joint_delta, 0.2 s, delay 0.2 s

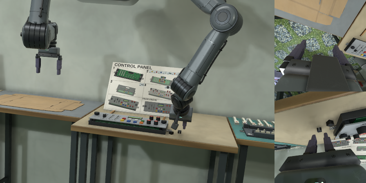R joints -43 45 -47 89 49 -5 51, 109 -368 43, 70 -9 -71, 13 99 0, 26. L joints -30 -5 10 130 5 -100 -16, 253 300 215, 0 0 -100, 0 -100 0, 94. Torso joints 657. Base. Camera -1247 -235 401, 99 5 -16, 7 -99 8

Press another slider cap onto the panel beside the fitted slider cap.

R525474497445480521505500 B500500500
